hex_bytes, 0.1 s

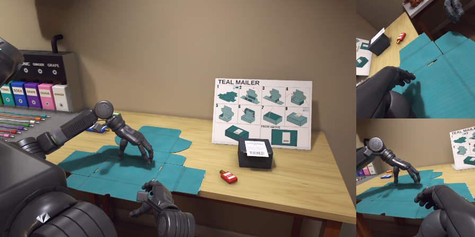R -123 552 653, -70 58 43, 33 -28 90, 78, tips 15 0 125, 21 93 126, 4 93 125, -13 94 122, -27 94 108. L -179 566 907, 0 100 -1, -98 0 20, 96, tips 15 12 123, 21 -106 124, 4 -106 125, -13 -107 122, -28 -104 102. Base. Camera 608, -1 40 92, 100 2 0

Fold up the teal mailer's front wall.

8197A08B182F9448792FD8008008008008008008008008008008008008008008007FB7FF89D800800800000800800800800800800800800800800800800800800800800800800
